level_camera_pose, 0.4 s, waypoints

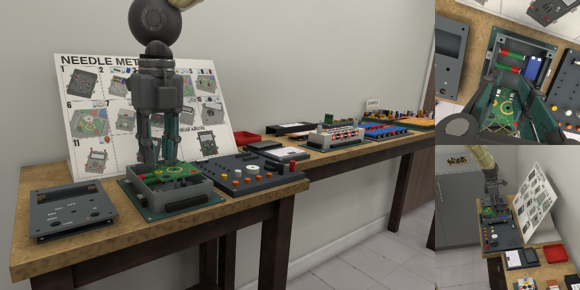R -109 153 503, -3 100 5, 84 0 54, 29. Camera 219, 0 26 97, 100 -2 0
R473538376497600505584500554029

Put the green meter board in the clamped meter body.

R473540376497600505584500554021
